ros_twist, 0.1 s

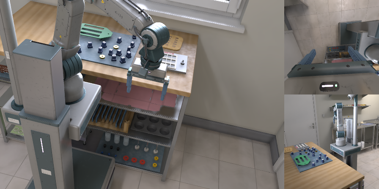R -120 -380 301, 0 0 -100, 0 100 0, 110. Base. Camera -913 -467 971, 75 9 -65, 22 -97 11

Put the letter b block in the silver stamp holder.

twist: {linear: {x: 0.000, y: 0.000, z: 0.000}, angular: {x: 0.00, y: 0.00, z: 0.00}}
gripper: {position: 0.110}
cmd_vel: {linear: {x: 0.039, y: 0.000}, angular: {z: 0.17}}
